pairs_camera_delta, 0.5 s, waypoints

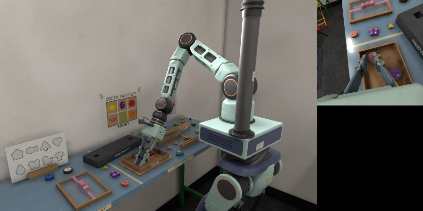R -82 256 1003, -39 90 -19, -71 -17 68, 22. Base. Camera 1333, -1 -97 -25

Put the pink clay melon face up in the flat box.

position x=+0 y=+2 z=+0 rotation rx=+0.5 ry=+0.1 rz=-0.2 grip=+3 | base forward=+0 left=+0 turn_left=+0.0
